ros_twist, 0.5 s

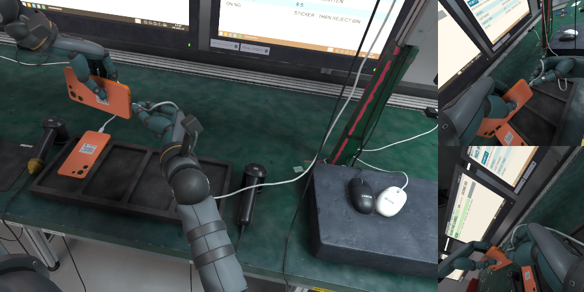R 465 80 1045, 5 100 8, 99 -4 -12, 0, tips 15 41 124, 16 56 125, 7 45 63, -10 43 56, -22 42 51. L 454 167 1053, 1 -20 -98, -96 27 -6, 3, tips 17 -47 123, 21 -67 128, 4 -62 127, -15 -57 120, -26 -53 107. Camera 70 -272 1409, 69 29 -66, 45 -89 8

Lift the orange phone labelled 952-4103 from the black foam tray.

right_twist: {linear: {x: 0.000, y: 0.001, z: 0.004}, angular: {x: 0.00, y: -0.01, z: 0.00}}
right_gripper: {position: 0.000}
right_thumb: {thumb_x: 0.000, thumb_y: 0.000, thumb_z: 0.000}
right_index: {index_x: 0.000, index_y: 0.000, index_z: 0.000}
right_middle: {middle_x: 0.000, middle_y: 0.000, middle_z: 0.000}
right_ring: {ring_x: 0.000, ring_y: 0.000, ring_z: 0.000}
right_little: {little_x: 0.000, little_y: 0.000, little_z: 0.000}
left_twist: {linear: {x: 0.000, y: 0.000, z: 0.000}, angular: {x: 0.00, y: 0.00, z: 0.00}}
left_gripper: {position: 0.000}
left_thumb: {thumb_x: 0.000, thumb_y: 0.000, thumb_z: 0.000}
left_index: {index_x: 0.000, index_y: 0.000, index_z: 0.000}
left_middle: {middle_x: 0.000, middle_y: 0.000, middle_z: 0.000}
left_ring: {ring_x: 0.000, ring_y: 0.000, ring_z: 0.000}
left_little: {little_x: 0.000, little_y: 0.000, little_z: 0.000}
